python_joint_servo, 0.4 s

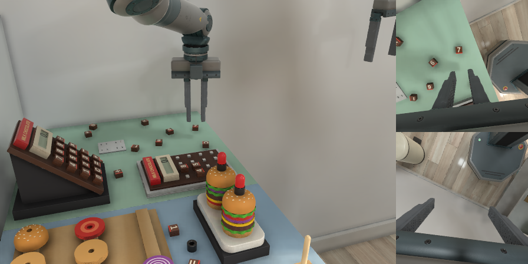R joints 96 -24 144 144 -47 -57 -131, 317 -307 201, 0 0 -100, 0 100 0, 128. L joints 51 46 -85 102 -122 74 26, 509 269 66, 0 0 -100, -55 -83 0, 29. Torso joints 947. Base. Camera -257 807 460, 74 -52 -43, -58 -81 0
right.servo_j([1.684, -0.411, 2.514, 2.513, -0.826, -1.000, -2.279])
right.gripper.move(0.128)
left.servo_j([0.884, 0.803, -1.482, 1.776, -2.136, 1.283, 0.450])
left.gripper.move(0.029)
torso.move(0.947)
base.move(0.000, 0.000, 0.000)

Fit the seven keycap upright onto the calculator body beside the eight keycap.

right.servo_j([1.683, -0.412, 2.515, 2.516, -0.824, -1.002, -2.280])
left.servo_j([0.883, 0.663, -1.496, 1.554, -2.141, 1.222, 0.306])
